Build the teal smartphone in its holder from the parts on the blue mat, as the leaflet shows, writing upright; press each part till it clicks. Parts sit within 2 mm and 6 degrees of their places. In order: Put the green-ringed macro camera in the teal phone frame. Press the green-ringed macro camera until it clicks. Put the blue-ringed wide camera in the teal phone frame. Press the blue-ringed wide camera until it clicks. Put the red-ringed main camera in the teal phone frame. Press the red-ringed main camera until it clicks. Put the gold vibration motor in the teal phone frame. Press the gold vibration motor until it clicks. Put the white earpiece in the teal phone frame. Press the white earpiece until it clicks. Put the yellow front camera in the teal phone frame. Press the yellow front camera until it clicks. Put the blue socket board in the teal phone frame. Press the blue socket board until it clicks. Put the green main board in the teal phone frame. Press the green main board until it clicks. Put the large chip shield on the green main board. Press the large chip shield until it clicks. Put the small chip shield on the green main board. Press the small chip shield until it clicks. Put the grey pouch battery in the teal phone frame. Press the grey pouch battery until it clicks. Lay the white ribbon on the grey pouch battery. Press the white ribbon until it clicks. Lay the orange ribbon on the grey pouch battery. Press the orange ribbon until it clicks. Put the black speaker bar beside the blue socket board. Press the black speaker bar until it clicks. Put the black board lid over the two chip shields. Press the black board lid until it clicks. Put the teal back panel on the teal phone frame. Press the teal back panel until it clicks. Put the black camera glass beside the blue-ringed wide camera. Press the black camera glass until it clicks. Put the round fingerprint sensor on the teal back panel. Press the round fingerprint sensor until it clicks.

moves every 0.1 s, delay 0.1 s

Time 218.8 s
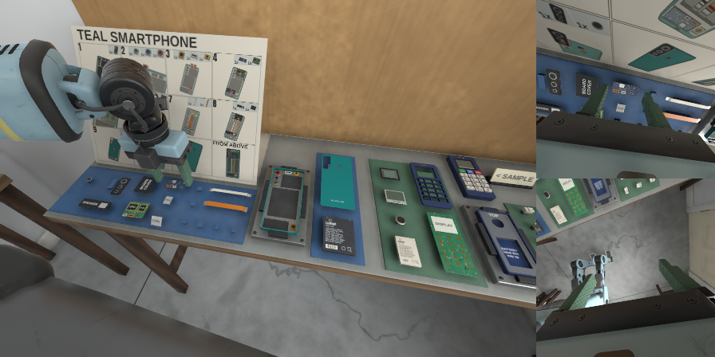C550 R606537240500600500596500473110e610492164 L444601332499600501599501484061e377535296 E516550

L501504501
L500508501
L500509500
L500507500
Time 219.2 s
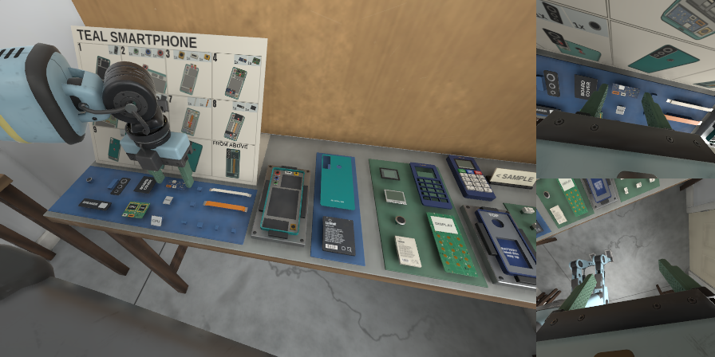C550 R606537240500600500596500473110e610492164 L444604333499600501599502484061e378536296 E516550

L500504500501501500500
hold
L500500500500500500500
hold
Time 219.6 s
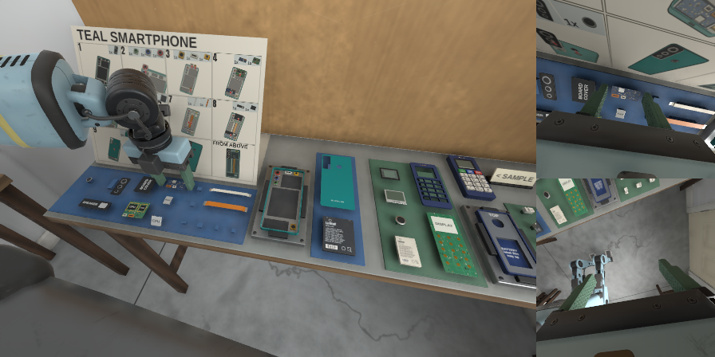C550 R606537240500600500596500473110e610492164 L444605333499600501599502483061e378537296 E516550

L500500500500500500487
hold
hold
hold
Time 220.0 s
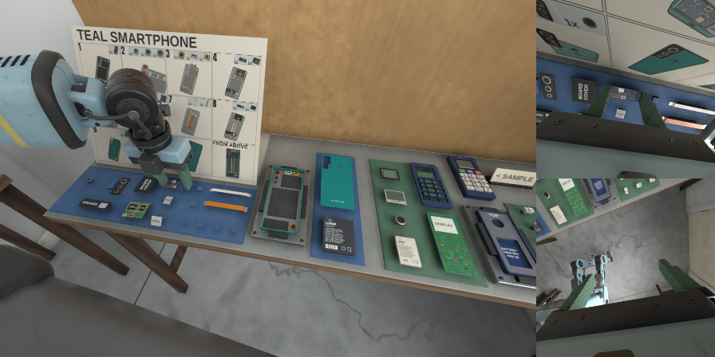C550 R606537240500600500596500473110e610492164 L444605333499600501599502483050e378537296 E516550

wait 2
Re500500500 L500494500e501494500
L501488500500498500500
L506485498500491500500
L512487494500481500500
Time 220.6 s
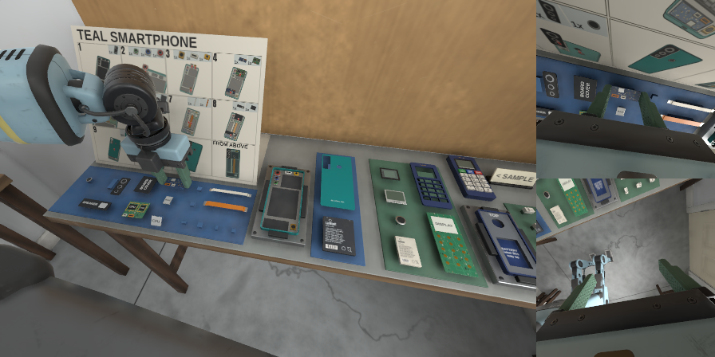C550 R606537240500600500596500473110e610492164 L445602333499600501599502486050e378534296 E516550

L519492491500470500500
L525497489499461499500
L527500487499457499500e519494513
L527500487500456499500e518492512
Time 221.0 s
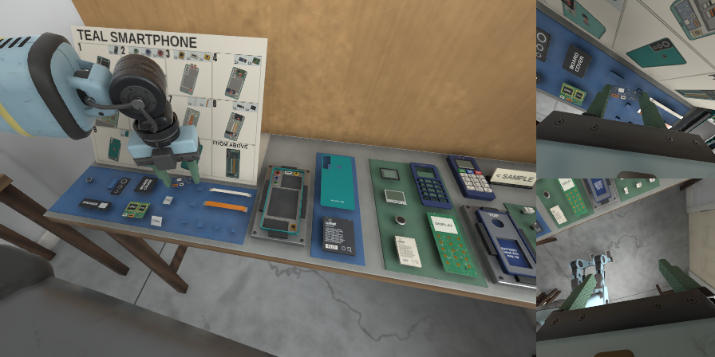C550 R606537240500600500596500473110e610492164 L454599329499600500594501533050e384532301 E516550

L527500487500456500500e521494513
L527500488500456500500e522495513
L528501487499455499500e522496512
L528499487500456499500
